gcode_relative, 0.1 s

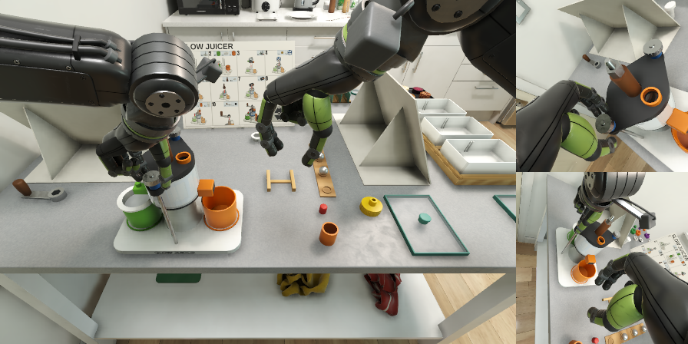R 387 -45 1128, 0 -1 -100, 57 82 -1, 35, tips 15 22 125, 24 72 126, 7 72 125, -10 40 66, -22 39 60. L 431 182 1039, -1 0 -100, -47 -89 1, 39, tips 15 -20 124, 24 -73 126, 7 -74 126, -10 -40 66, -21 -39 59. Base. Head 0 41. Camera 107 0 1336, 75 0 -66, 0 -100 0

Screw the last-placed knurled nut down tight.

T1 G91 G1 X-0.1 Y-0.4 Z0.0 A0.0 B0.0 C0.0 S35.1
T2 G91 G1 X0.3 Y-0.4 Z-0.2 A-0.3 B0.1 C11.6 S39.1
